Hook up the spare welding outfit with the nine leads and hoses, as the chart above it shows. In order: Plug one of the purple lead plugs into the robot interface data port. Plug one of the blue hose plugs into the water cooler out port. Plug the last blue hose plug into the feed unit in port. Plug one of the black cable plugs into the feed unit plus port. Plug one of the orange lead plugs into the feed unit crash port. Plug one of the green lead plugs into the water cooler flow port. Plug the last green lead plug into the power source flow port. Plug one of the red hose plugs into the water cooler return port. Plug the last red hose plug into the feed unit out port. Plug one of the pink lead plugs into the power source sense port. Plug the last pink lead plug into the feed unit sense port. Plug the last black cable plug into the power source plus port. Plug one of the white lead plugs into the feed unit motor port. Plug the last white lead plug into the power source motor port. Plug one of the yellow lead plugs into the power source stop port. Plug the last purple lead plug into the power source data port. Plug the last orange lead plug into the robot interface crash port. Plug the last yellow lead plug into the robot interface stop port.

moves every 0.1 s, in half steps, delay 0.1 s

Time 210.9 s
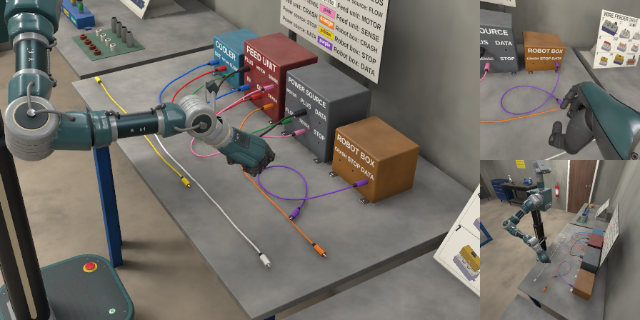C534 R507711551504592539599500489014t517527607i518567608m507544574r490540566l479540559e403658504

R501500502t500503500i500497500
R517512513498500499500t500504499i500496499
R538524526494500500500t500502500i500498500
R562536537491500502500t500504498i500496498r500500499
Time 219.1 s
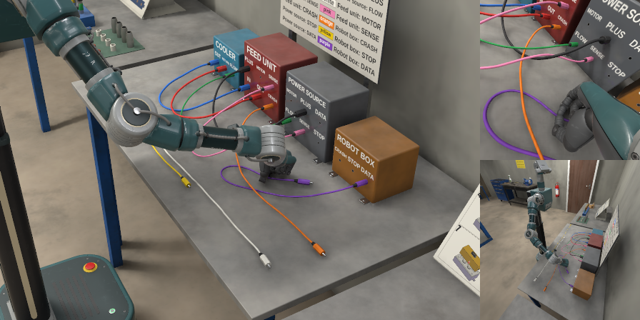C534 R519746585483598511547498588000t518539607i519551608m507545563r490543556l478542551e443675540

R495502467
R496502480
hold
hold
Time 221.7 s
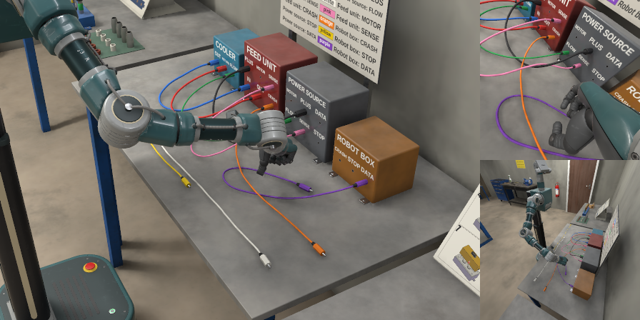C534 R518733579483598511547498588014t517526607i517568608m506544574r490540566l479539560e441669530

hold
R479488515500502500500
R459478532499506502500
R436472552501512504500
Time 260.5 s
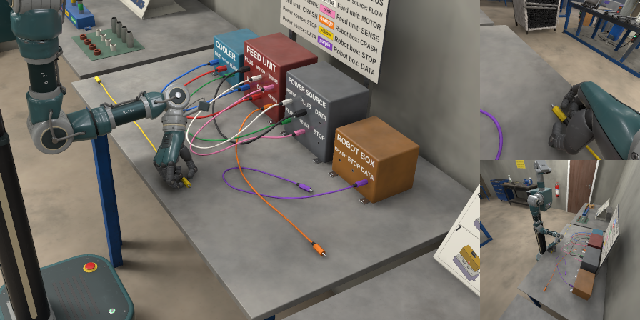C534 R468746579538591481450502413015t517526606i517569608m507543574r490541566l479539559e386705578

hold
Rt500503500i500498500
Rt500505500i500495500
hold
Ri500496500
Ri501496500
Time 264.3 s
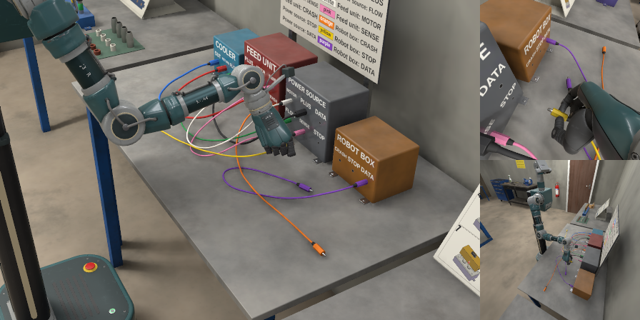C534 R533731597522589539544527414001t518535605i519557607m507545562r490543556l478542551e433693570

R512520510
hold
Rt504519489i504481487
Rt503515492i503485490m500500499r500501499l500501499
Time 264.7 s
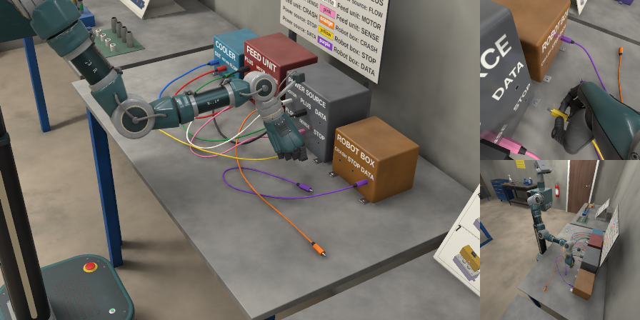C534 R538736599520589541548527416001t518535605i519557607m507545562r490543556l478542551e436692572

R501498502t502511495i502488493m500501498r500501498
R516498511497496503500t502508496i501491494m500500499r500501499
R532498520496494505500i500490494
R535498521496494505500t503509496m500499501
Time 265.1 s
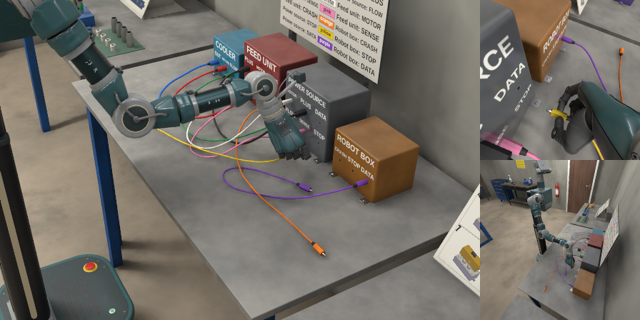C534 R540736600519589540548527417002t517535605i522557607m507546561r490544555l478543550e438691573

R528496517497494503500t502510495r500500501
R514496510498496501500i502490494m500500501
Rt501509496i502491494l500499501
hold
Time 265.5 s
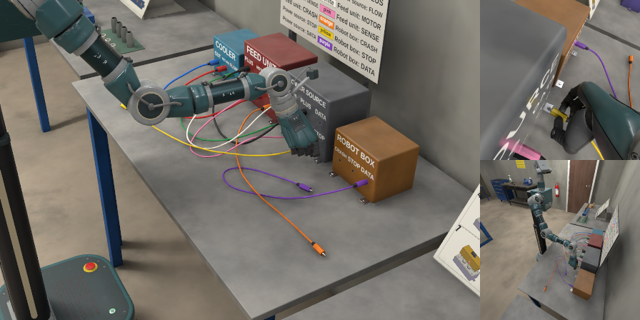C534 R546736604515591539551527418002t519535605i518558607m507545562r490544555l478543550e445686578

R498498499
hold
R499498502500498500500
R503496503500492500500
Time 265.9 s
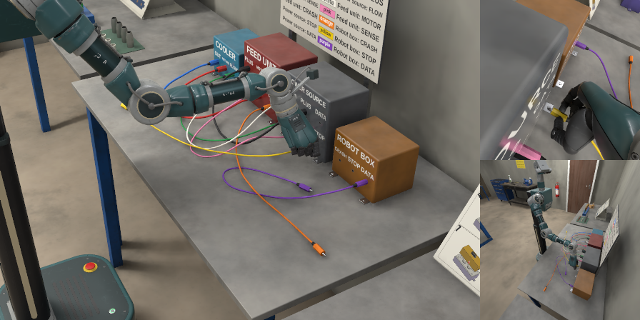C534 R546736604515591539551527418002t518534606i519557607m507545562r490544556l478542551e445686578

R507496504501486498500
R509496505
R509498505
R506498508
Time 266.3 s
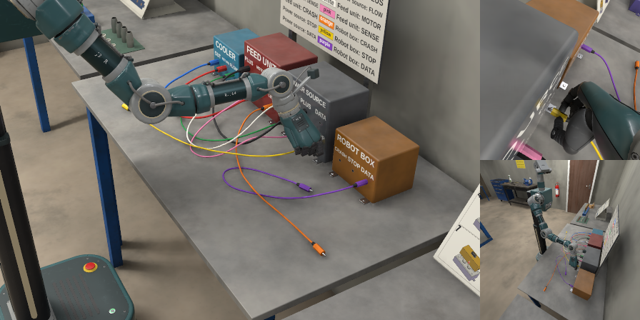C534 R548735604513591540556527422002t518534606i519557607m507545562r490544556l478542551e447685578

R504496507500504500500t502511495i502490494l501500500
R506494508500506500500t503513494i503488493
R505494510501506498500t503515492i503486491
R505494512501504498500t504518490i504484489
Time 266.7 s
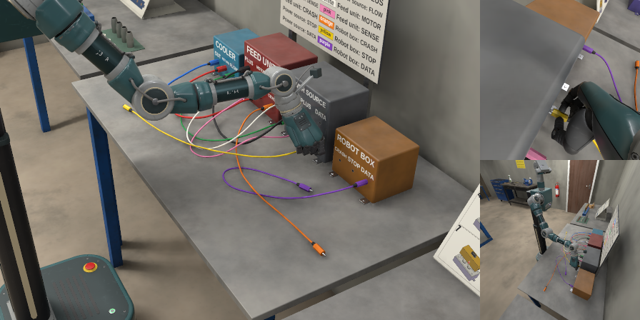C534 R549735605514591540554527420002t517535605i518557607m507545562r490544556l478542551e448683580

R505496512500504500500t504520489i504482488
R507498512t505521488i505480486
R507498512501502498500
R507496511501502498500
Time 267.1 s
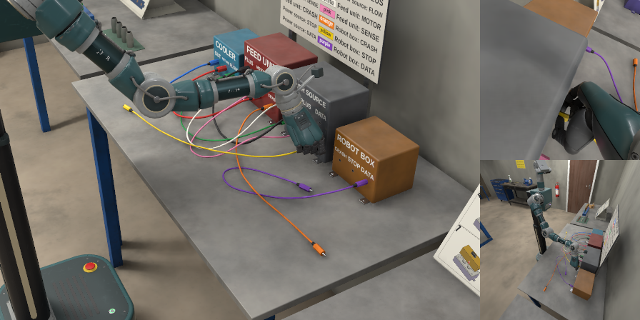C534 R550736605515591539552527419001t517536605i519557607m507545562r490544556l478542551e449682581

R510494509501502498500
R510492509500502500500
R511490512500502500500
R511492514
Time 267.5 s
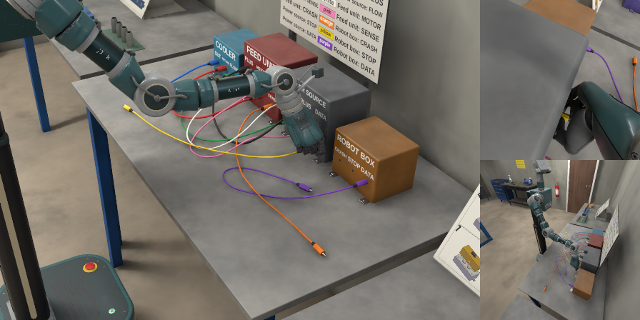C534 R550735606516591539550527418001t516536605i519557607m507545562r490544556l478542551e450682582

R509494513503500497500t505521487
R505496510508504486500
R505496510515506477500
R505496510512504481500
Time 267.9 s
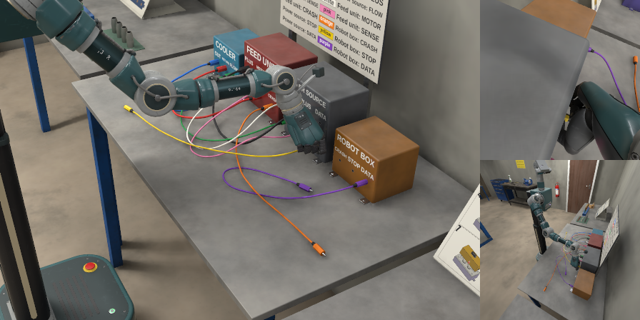C534 R551735606522588542549527417001t516536605i519558607m507545562r490544556l478542551e446685580

hold
R505494510
hold
hold
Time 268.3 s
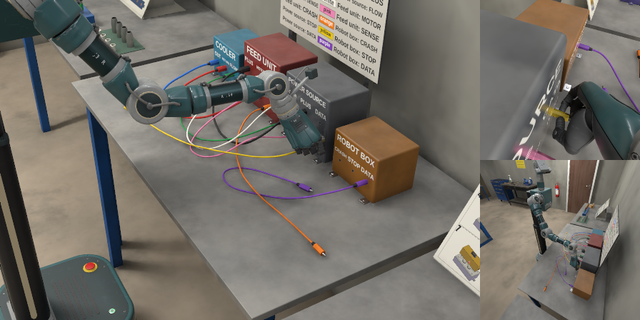C534 R551735606528585544550527417001t516536605i518558607m507545562r490544556l478542551e445686580

R503496505500500500500t503516491i503484490
R499498502t501506497i501494497
R499498502t500499500i499500500
R498494501t500499500i499501500
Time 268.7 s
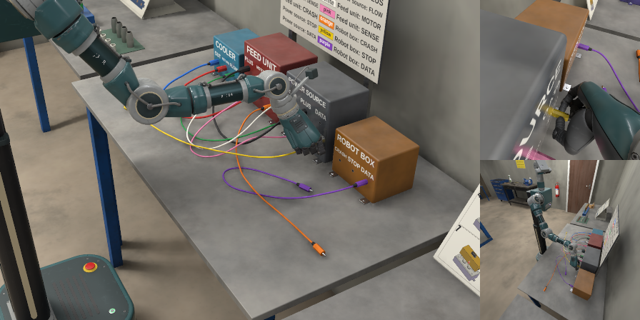C534 R551735606527585544549527417001t516535605i519558607m507545562r490544556l478542551e445686580

R493476494t500498500i500501500
R482456484t500497500i500501500
R446444471494500498500t500494502i499505500m500499502r500499501l500499501e464524454
R413444463489500495500t501495501i499506500m500499506r500500503e439538438
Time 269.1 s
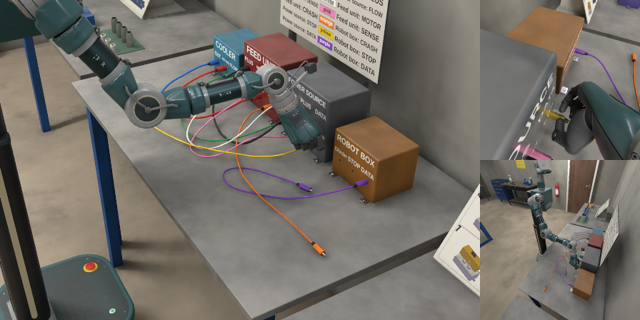C534 R546728603528586543550525417007t516531605i518561607m507545563r490543556l478542551e440689575

R394446464487500494500m500500507r500499504l501498505e427538438
R390444469487500494500m500500506r500496505l501499504
R391440480487500494500m500500506r500498506l501498504
R396436485485500493500t501500500m500499505r500500504l501498503
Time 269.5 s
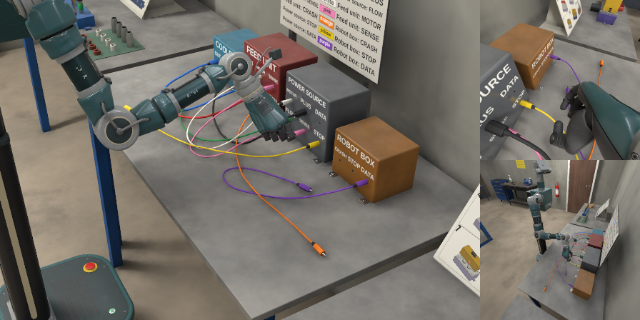C534 R526717597532588536550516415012t517528606i517566607m507544570r490541561l479540555e428695565

R406442486487502496500r500501503l500499503
R421454485490502497500r500500502l500500502e466504469
R451476489
R480492496r500499501l500501501
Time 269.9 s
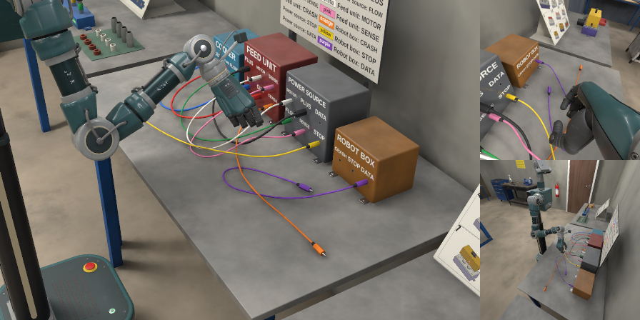C534 R508706593536589528550507414011t517528606i517566607m507543574r490541565l479538559e416698557

hold
hold
hold
hold
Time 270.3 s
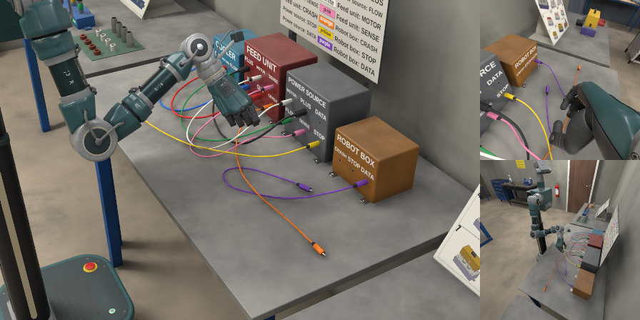C534 R508706593535589528550508414011t517528606i517566607m507543574r490540566l478539559e416698557

B500494500
B501484500
B501473500
B501464499
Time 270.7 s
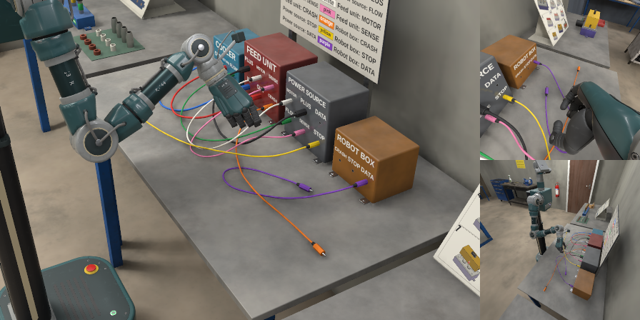C534 R510706589535589528550508414011t517528606i517566607m507543574r490540566l478539559e419698552

B502457499
B502455499
B502456500
B501461500
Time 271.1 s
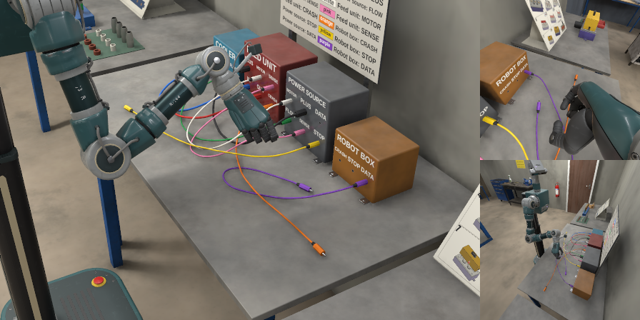C534 R519707574535589528549508413011t517528606i517566607m507543574r490540566l478539559e426698540

B501469500
B501480499
B501491499
hold
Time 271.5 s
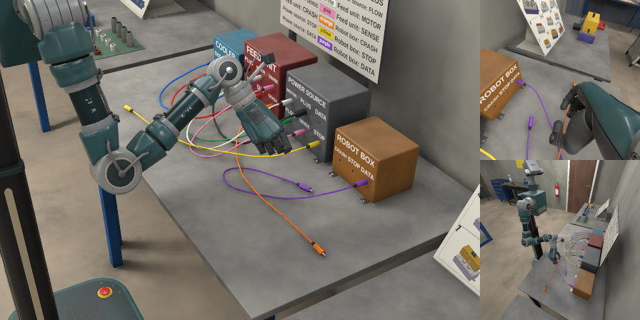C534 R525707563535589528549508413011t517528606i517566607m507543574r490540566l478539559e433698528

hold
hold
hold
hold
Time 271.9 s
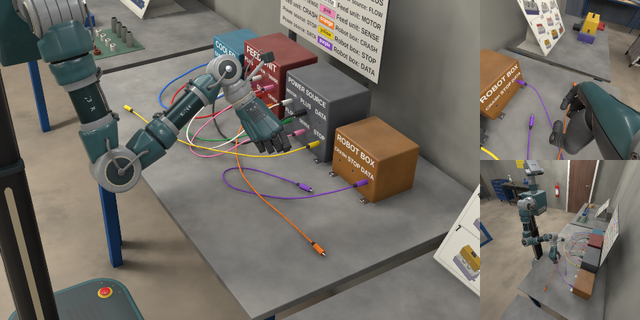C534 R525706564535589528549508413011t517528606i517566607m507543574r490540566l478539559e433698528

hold
R498498501
hold
hold
R507512504500480500500t500498500i500501500
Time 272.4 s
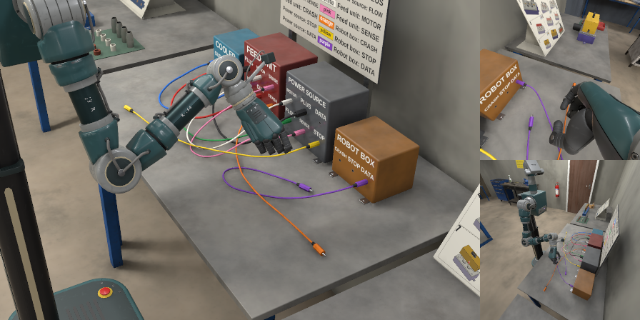C534 R525706564535589528549508413011t517528606i517566607m507543574r490540566l478539559e434698528

R517524507499460498500
R519528506499450498500
R517524507499448498500
R517524507499448498500e506472439
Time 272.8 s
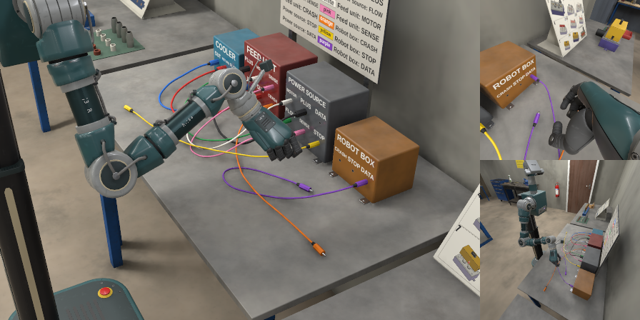C534 R529712565525590537575506434014t517526606i517567607m507543574r490540566l478539559e432695518

R517522507499448496500e510468438
R517522507501448496500e515466444
R514522508501448498500e519462449
R514520508499448498500
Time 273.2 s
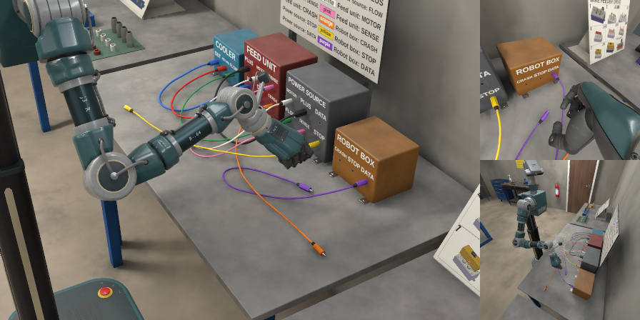C534 R532717567514589543592504462014t517526606i517567607m507543574r490540566l478539559e434690509

R515520506499448496500
R515520506501448496500
R514520508501448496500
R517518507501448496500
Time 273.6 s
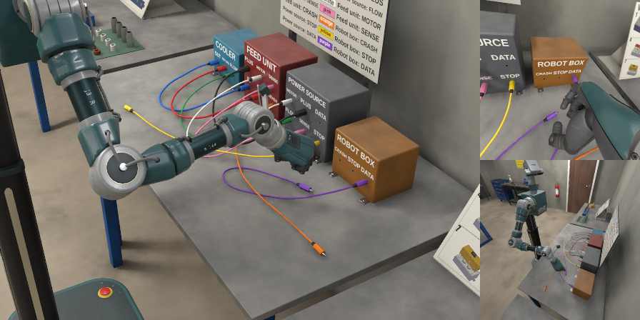C534 R535722569497590544600502503014t517526606i517567607m507543574r490540566l478539559e443679500

R517518507501448498500
R517518507501450498500
R516520509501450496500
R516522509501448496500
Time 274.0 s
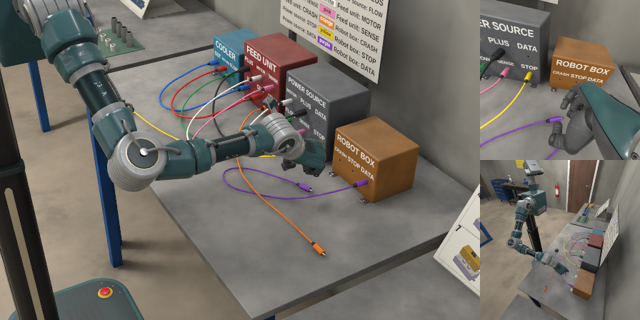C534 R539727570483590540592500539014t517526606i517567607m507543574r490540566l478539559e453674502

R516522509503448497500
R514526510503448497500
R512530510501452496500
R507532506501464498500
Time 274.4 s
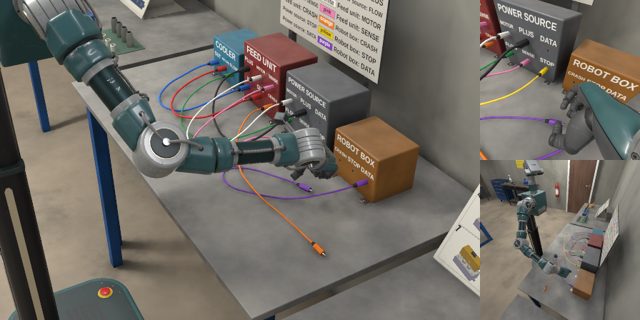C534 R542732571472590533574498567014t517526606i517567607m507543574r490540566l478539559e461675511

R499530504501476498500
R496520501
hold
hold
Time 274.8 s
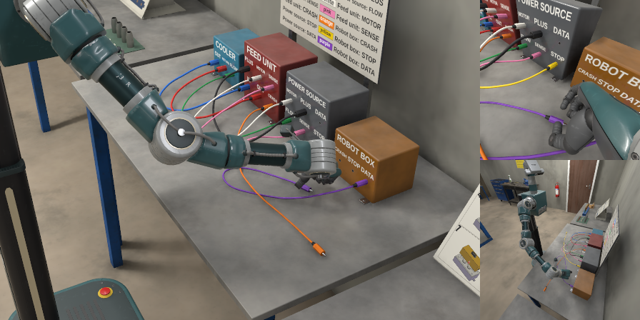C534 R543738572468590529563497577014t517526606i517567607m507543574r490540566l478539559e467675521

hold
hold
R497512503496502501500t500502500i500498500
R497526503t500503499i500497499
R497532503496502501500t500502500i500499500
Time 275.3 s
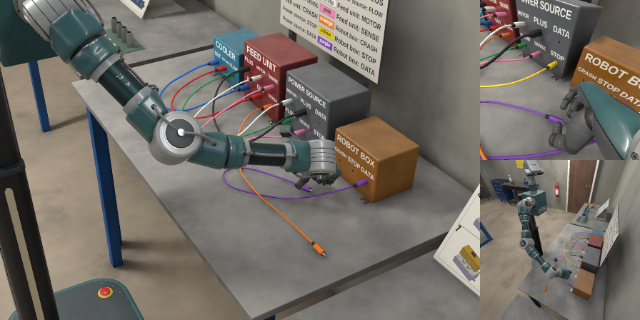C534 R543739572468591528564498577013t517527606i517567607m507543574r490540566l478539559e467675521

R498528501t500504499i500497499
R496522501t500508498i501492497m500500497r500500497l501500498
R496516501t500500501i500499500m499500500r499500500l501500500
Ri500503501r500500501l500500501
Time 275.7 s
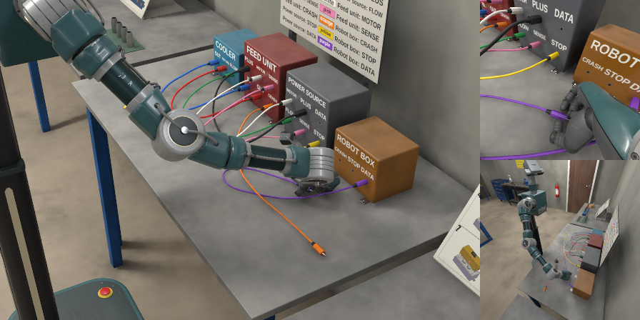C534 R543745572468591527565500576007t517531605i518562606m507543573r490540565l479539559e468676526

Rt500495502i499505502m500500502
R496498501
Rt500498501
hold
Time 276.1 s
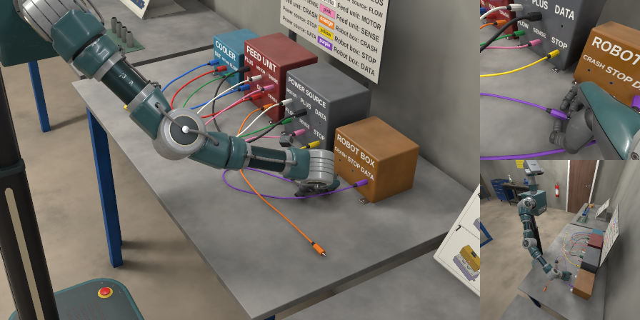C534 R543746572468591527565500576010t518529606i518565607m506543574r490540566l478539560e468676526

Rt500498501i500500501
Rt500504500i501496500
hold
Ri501495500
Rt499503500i500495501
hold
